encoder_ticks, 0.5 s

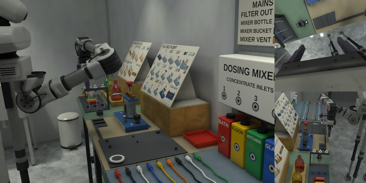R joints 17 111 -67 120 -61 98 -71, 480 278 209, 0 0 -100, 0 -100 0, 110. Torso joints 550. Base. Camera 430 -1157 485, 22 95 -23, 97 -23 -5
2242,3308,1281,3412,1358,3161,1241,110,550,0,0,2048

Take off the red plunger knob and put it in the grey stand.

2241,3308,1281,3411,1358,3161,1241,110,550,26,-49,2097
